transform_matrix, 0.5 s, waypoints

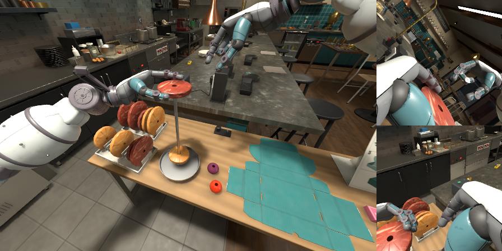R 666 -29 502, -24 52 -82, 90 43 0, 31, tips 21 22 153, 22 93 155, 9 54 93. L 605 101 440, -25 -97 -1, -97 25 -9, 92, tips 22 -4 153, 30 -112 156, 6 -122 154. Base. Head 6 41. Camera 222 8 624, 75 8 -66, 10 -99 0
right matrix: -0.351 0.904 -0.243 0.666 0.741 0.427 0.518 -0.029 0.573 0.001 -0.820 0.502; gripper: 0.031; thumb: 0.021 0.022 0.153; index: 0.022 0.093 0.155; middle: 0.009 0.054 0.093
left matrix: -0.088 -0.965 -0.246 0.605 0.010 0.246 -0.969 0.101 0.996 -0.088 -0.012 0.440; gripper: 0.092; thumb: 0.022 -0.004 0.153; index: 0.030 -0.112 0.156; middle: 0.006 -0.122 0.154
base: 0.000 0.000 0.000
head: 0.101 0.720

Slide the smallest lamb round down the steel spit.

right matrix: -0.362 0.900 -0.242 0.666 0.744 0.435 0.507 -0.029 0.561 0.003 -0.828 0.502; thumb: 0.022 0.023 0.153; index: 0.021 0.094 0.155; middle: 0.009 0.055 0.093
left matrix: -0.097 -0.964 -0.248 0.603 0.013 0.248 -0.969 0.102 0.995 -0.097 -0.011 0.417; gripper: 0.077; thumb: 0.022 -0.016 0.154; middle: 0.007 -0.110 0.155
head: 0.103 0.720
